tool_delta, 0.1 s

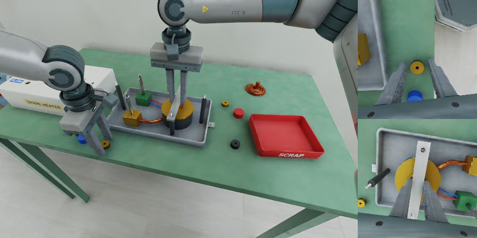R -4 364 426, 1 100 0, -97 1 23, 23. L -225 445 311, 0 100 0, -13 0 -99, 45. Camera 1279, 0 73 68, 100 0 0

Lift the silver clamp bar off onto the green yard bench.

R500500497500500500478 L500500495500500500500
